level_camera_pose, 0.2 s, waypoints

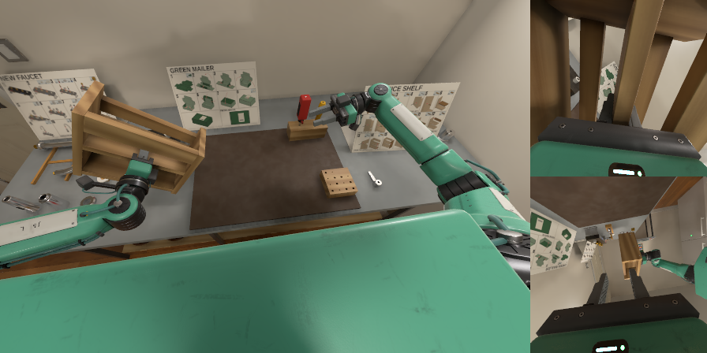R 175 422 501, -95 26 -16, 16 -1 -99, 40. L -359 408 353, -13 2 99, 64 -76 10, 18. Base. Head -9 58. Camera 702, 0 85 52, 100 0 0
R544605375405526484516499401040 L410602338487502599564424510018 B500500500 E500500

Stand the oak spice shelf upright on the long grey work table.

L399602332485501599557419509000
